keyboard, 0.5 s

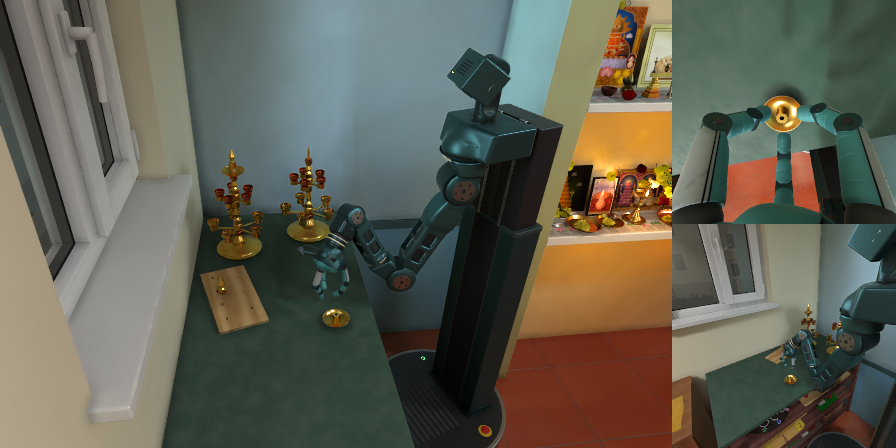R 1 912 1129, -8 99 -6, 64 10 76, 35, tips 0 -26 152, 23 13 152, -22 13 152. Base. Camera 1019, 2 51 86, 100 -3 0

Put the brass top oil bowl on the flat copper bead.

> d26 f35 s12 q3
